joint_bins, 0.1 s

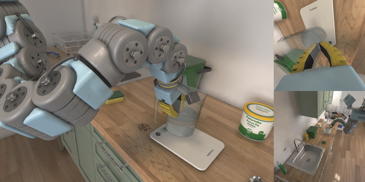R joints 43 9 31 31 89 -34 81, 508 -298 1058, 42 6 -91, -90 -13 -42, 2. Torso joints 528. Base. Camera 103 -599 1371, 56 69 -45, 79 -61 4

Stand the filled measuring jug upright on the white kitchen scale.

128 128 128 128 128 128 128 0 128 128 116 128
